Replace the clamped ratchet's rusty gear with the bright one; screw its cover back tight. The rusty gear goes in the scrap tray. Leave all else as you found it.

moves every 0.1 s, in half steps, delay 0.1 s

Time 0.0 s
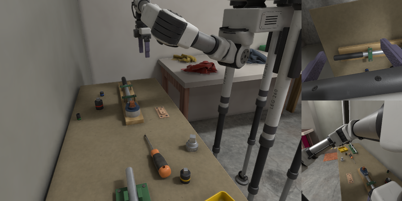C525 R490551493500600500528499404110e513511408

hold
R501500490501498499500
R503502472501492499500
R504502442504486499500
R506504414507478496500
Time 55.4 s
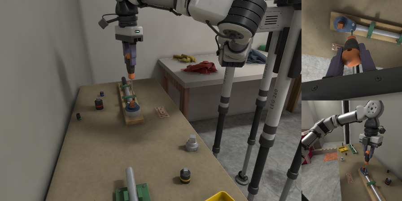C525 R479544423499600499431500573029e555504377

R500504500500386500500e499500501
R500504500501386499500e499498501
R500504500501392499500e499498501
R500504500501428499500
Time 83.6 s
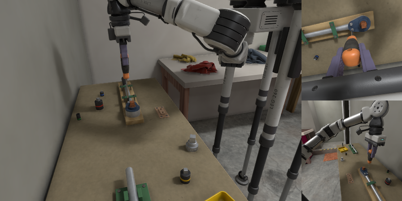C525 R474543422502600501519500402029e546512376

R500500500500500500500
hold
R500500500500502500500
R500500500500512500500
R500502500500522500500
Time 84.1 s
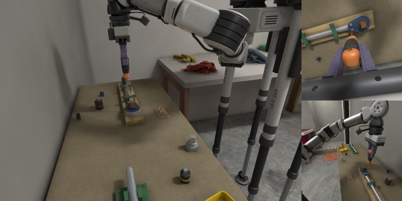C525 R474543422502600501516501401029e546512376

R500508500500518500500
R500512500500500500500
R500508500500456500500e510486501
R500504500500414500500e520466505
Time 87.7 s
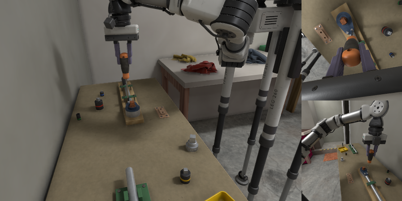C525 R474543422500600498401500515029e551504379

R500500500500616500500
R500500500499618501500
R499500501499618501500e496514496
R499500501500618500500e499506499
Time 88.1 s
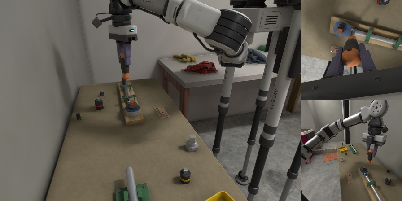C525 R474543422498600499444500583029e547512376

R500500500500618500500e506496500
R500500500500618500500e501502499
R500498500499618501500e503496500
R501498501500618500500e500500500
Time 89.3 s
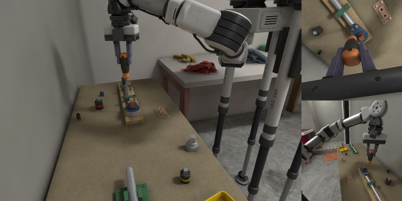C525 R474543422500600502594500467029e547513376

R501500499500618500500e497496503
R501500499500618500500e496502501
R501500499500610500500e500494503
R500500500499572501500
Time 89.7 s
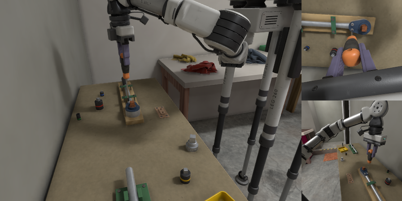C525 R474543422502600502548501412029e547513376

hold
R500500500500506500500
hold
hold
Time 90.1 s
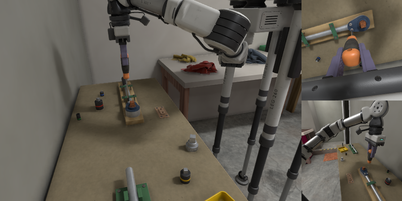C525 R474543422502600501517500401029e546512376

R499500501500512500500
R499502501500522500500
R499506501500518500500
R501510501500500500500
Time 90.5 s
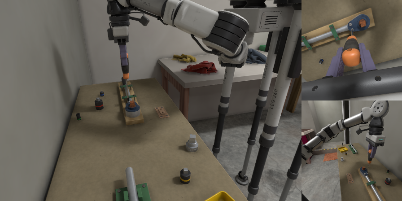C525 R474543422502600501508501400029e546513376

R501508501500456500500e513484501
R500504500500414500500e518470504
R499504501501390499500
R499504501501386499500
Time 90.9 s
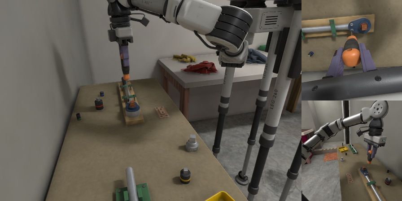C525 R474544422502600501535500406029e548511377

R499504501501386501500
R499504501501386501500e514484503
R499504501501384501500e504504496
R497504500500386500500e503504497
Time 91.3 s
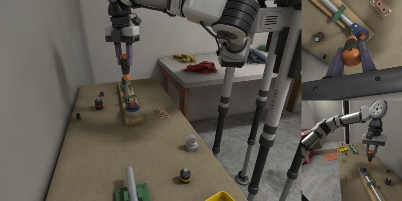C525 R474544422500600502595500470029e551504378

R497504500501386501500e503500497
R499504499501386501500e504498499
R499504499501384501500e501506496
R499504499501384501500e501504499
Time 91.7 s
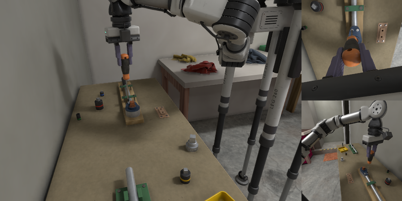C525 R474544422499600501588500548029e551504378

R499504501500386500500e499506499
R499504501500386500500e501498501
R499504499500386500500e500500500
R499504499501386501500e501496501
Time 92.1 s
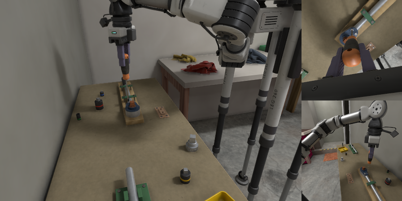C525 R474544422498600500525501597029e551505378

R499504499501386501500e499502499
R500504500500384500500e496506499
R500504500500384500500e497502500
R500504500500386500500e496500501
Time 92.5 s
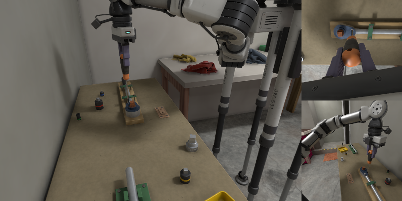C525 R474544422499600498447501585029e551505378

R500504500500386500500e499496501
R500504500501386499500e496502501
R500504500501386499500e499498501
R500504500500392500500
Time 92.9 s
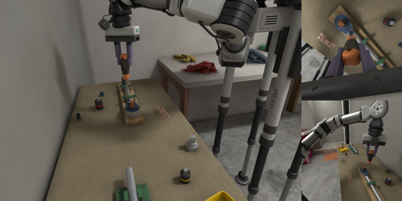C525 R474544422500600498405501530029e550504378

R500504500500430500500
R500504500500472500500
hold
hold
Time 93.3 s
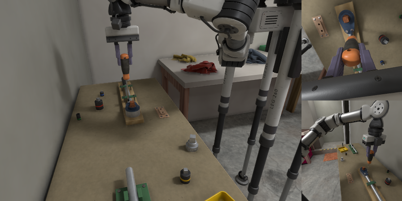C525 R474544422501600498402500480029e551501380

R500496500500516500500
R500492500500536500500
R499492499500570500500e487530490
R500494500500598500500
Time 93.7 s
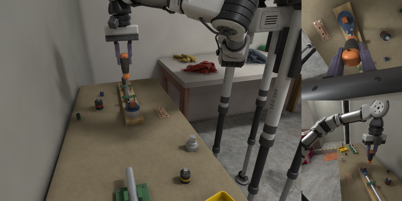C525 R474543422500600498400500497029e551502379

R500498500500614500500
R500500500500616500500
R500500500500618500500
R499500501500618500500e496514496
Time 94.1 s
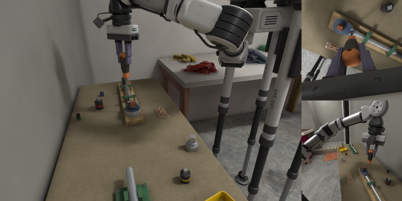C525 R474543422499600498428500569029e548510377

R499500501500618500500e500506497
R500500500499616501500e504498499
R500500500499618501500e501504499
R500500500500618500500e506494500
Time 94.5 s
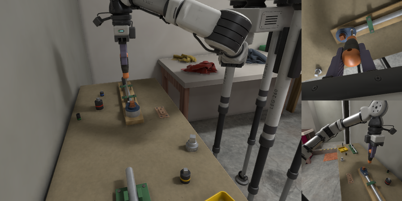C525 R474543422498600499503501600029e547513376

R500500500500618500500e500500500
R500498500500618500500e501500499
R500500500500618500500e496508499
R500500500500618500500e499498501
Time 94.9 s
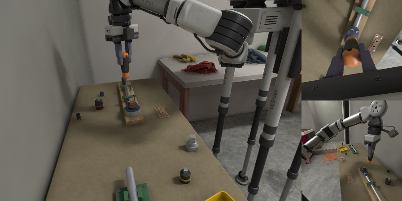C525 R474543422499600501577500564029e547513376

R501500501500618500500e497504500
R501500501499618501500e499498501
R500500500499618501500e500500500
R501500499500618500500e500494503
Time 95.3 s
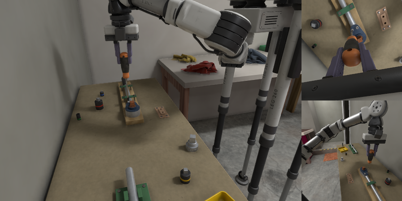C525 R474543423500600502599501486029e547513376

R500500500500618500500e496500501
R500500500500618500500e497496503
R500500500499618501500e496500501
R501500499499610501500e500494503
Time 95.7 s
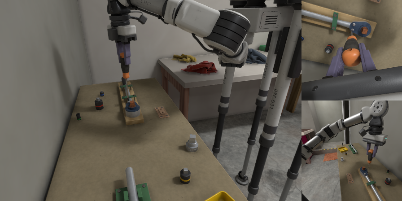C525 R474543422502600502556501417029e546513376

R500498500500570500500
R500498500500528500500
hold
hold
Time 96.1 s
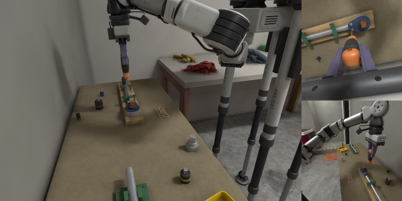C525 R474543422502600501517501401029e546512376

R501502499500512500500
R501504499500522500500
R501508499500518500500
R500510500500500500500
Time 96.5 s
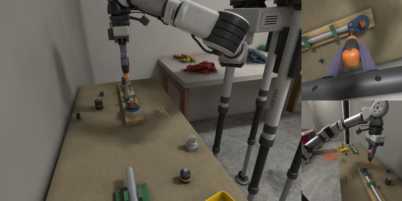C525 R474543422502600501508501400029e546513376

R500508500500456500500e513482501
R499506501500414500500
R499504501501390499500
R499504501501386499500
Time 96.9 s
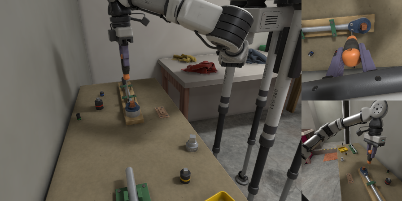C525 R475544422501600501544500410029e548510376

R500504500500386500500
R500504500500384500500e511484503
R497504500500384500500e503504497
R497504500501384499500e501502499
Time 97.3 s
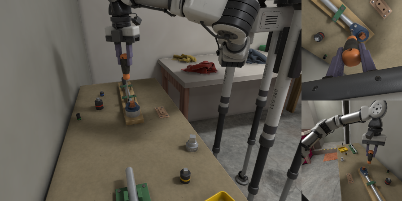C525 R475544422500600502595500470029e551504378

R499504499500384500500e504500499
R500504500500384500500e504498499
R499504499500386500500e499508496
R499504499500386500500e503496500
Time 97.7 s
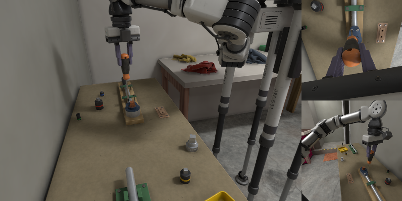C525 R474544422499600501592500539029e552505378

R499504499500384500500e501502499
R499504499500384500500e501498501
R499504499500384500500e497504500
R500504500500384500500e501496501
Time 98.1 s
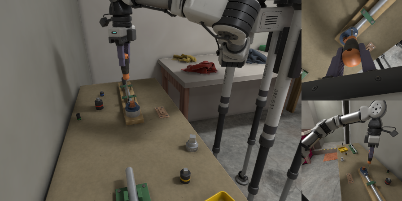C525 R474544422498600500526500597029e552505378

R500502500500386500500e497500500
R500502500500386500500e500494503
R499502499500386500500e497498503
R500502500500384500500e494504500
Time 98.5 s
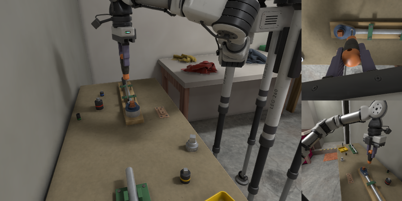C525 R474544422499600499448500585029e551504378

R500502500500386500500e496502501
R500502500500386500500e496502501
R500502500501386499500e497498503
R500502500501394499500
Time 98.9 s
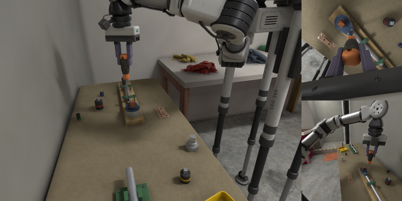C525 R474544422500600498402500520029e551504378

R500502500500430500500
hold
hold
hold
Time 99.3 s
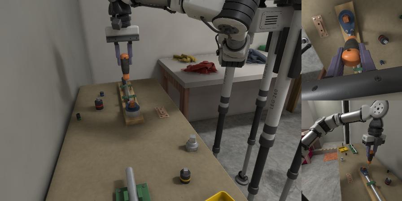C525 R474544422501600498402500480029e552501379

R500492500500500500508
R500478497
R504444487503500500500
R511420474507500501500
R524430445511498503500e538500484
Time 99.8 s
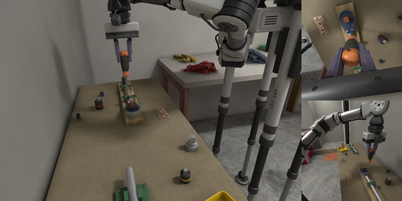C525 R474539421501600499402500479029e552500380

R535460416516496504500
R539486398517496503500
R542498395516496504500
R543502396516496504500
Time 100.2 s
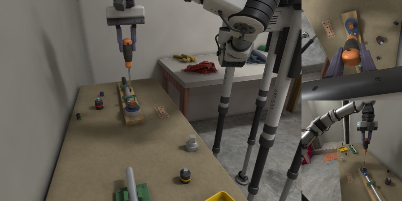C525 R481529406498600509403500477030e562502375

R543506396516496504500
R542512398516498504500
R540522402516496504500
R536544415516496504500e548542480
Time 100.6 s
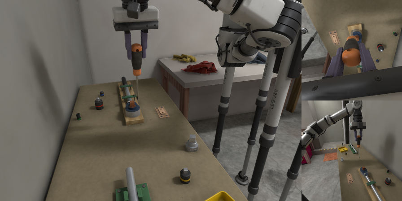C525 R489530385495598520403500475030e575510369

R531570429518496504500e551544483
R521592450518496504500
R512602467517496506500
R507600482514496506500
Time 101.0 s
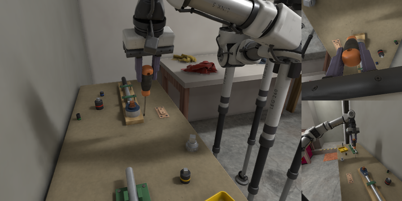C525 R496543370491594533404500472030e585519365

R506588486513496504500
R503558491
R501528496
R504514490496500499500
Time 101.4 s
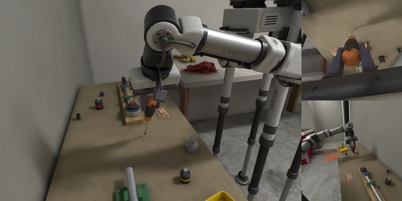C525 R497561367487591540405500470030e589532362

R508518477491500497500
R510526467487500496500
R511528466484500493508
R511532466483500492500
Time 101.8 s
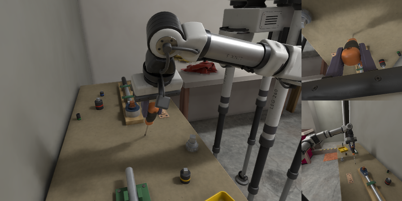C525 R498563364487591539405499470030e590532362

R512538462482500493500
R512542459482500493500
R512544462482500493500
R512546465482500493500
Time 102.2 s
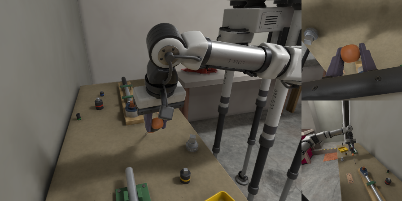C525 R500571355491596527405500470030e591532362

R511550466480500495500
R510552470482500496500
R508552474483500494500
R505550480483500494500
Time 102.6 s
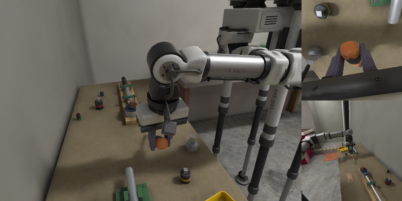C525 R503581348495599515405500470030e593533362

R504546484484500496500
R504542487487500496500
R504538490487500496500
R501530493490500496500
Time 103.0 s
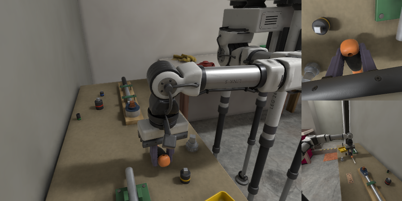C525 R504590345498600506405500470030e593535362

R500522497491500497500
R499512499
R500506500
hold
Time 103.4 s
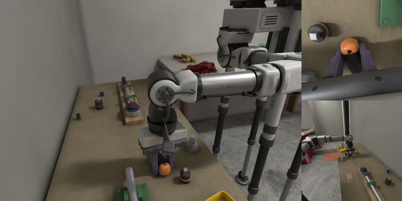C525 R504595344500600500405500470030e593536362

hold
R500502500500500500528
hold
hold
hold
